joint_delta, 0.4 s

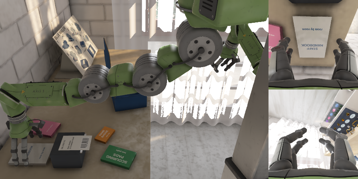R joints 1 -37 82 72 138 123 46, 491 -203 140, 31 0 -95, -1 100 0, 34, tips 18 -25 146, 18 25 146, -18 25 147, -18 -24 147. L joints 69 50 15 21 33 -105 -55, 294 757 42, 0 0 -100, -95 32 0, 126, tips 19 73 147, 18 -72 147, -18 -72 147, -18 73 147. Torso joints 751. Base. Camera -474 539 754, 80 -23 -55, -28 -96 -2

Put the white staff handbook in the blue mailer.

R500500500500500500500501t500500500i500500500m500500499r500500499 L497522440494474565473473t500485500i500517499m500517499r500482500 B500500500
